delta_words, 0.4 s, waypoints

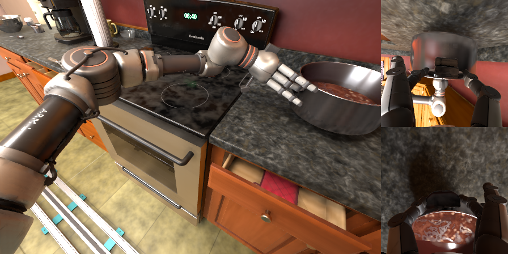R 582 230 403, 27 96 -5, -16 0 -99, 61, tips 0 -43 145, 23 82 144, 0 35 146, -23 82 144. L 309 235 451, 92 37 -13, 14 0 99, 63, tips 0 43 145, 23 -86 142, 0 -37 146, -23 -84 143. Base. Camera 373, 0 68 73, 100 0 0

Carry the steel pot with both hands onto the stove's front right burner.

R left 50 up 6 near 18 tipleft 1 close 15t500533492i500500500m500455482r500500500 L left 49 up 4 near 17 tipaway 0 close 15t500467492i500497498m500545483r500500500
